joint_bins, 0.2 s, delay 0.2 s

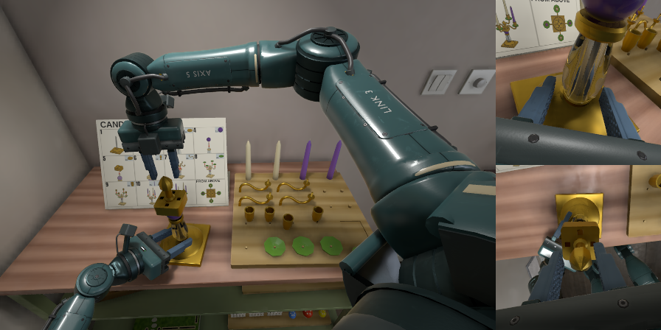R joints 108 26 -106 83 -72 85 81, 516 -119 257, 0 1 -100, -47 -88 -1, 38. L joints 27 8 -43 74 83 -40 114, 502 -107 44, 28 -90 -33, -96 -29 0, 54. Torso joints 485. Base. Head -35 37. Camera 99 -50 567, 65 -46 -61, -58 -81 0

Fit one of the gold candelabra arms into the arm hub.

129 148 126 137 124 129 127 59 128 128 128 128 128 128 128 126 128 128 128 128 128 128
